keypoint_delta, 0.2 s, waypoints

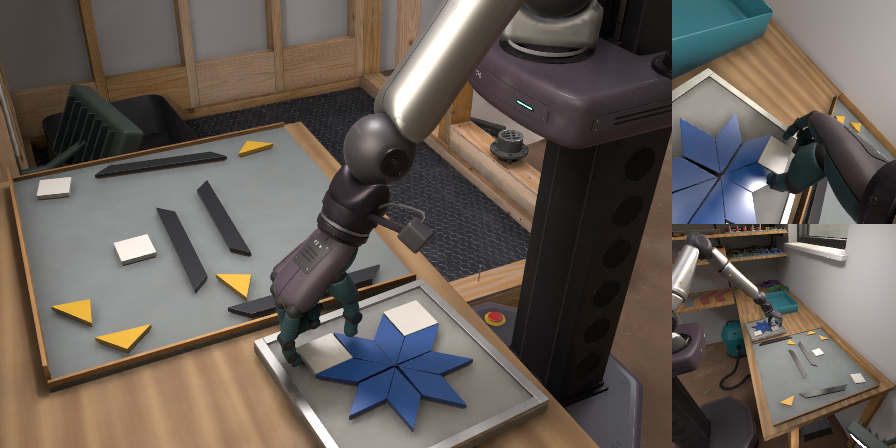R -18 605 643, 13 99 7, -85 14 -50, 39, tips 15 10 125, 15 83 125, 7 44 74, -9 40 66, -21 39 60. Base. Camera 650, 0 57 83, 100 0 0

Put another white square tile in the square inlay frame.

R490483508504500503496501498t500501500i500499500m500500500r500500500l500500500 B500501500
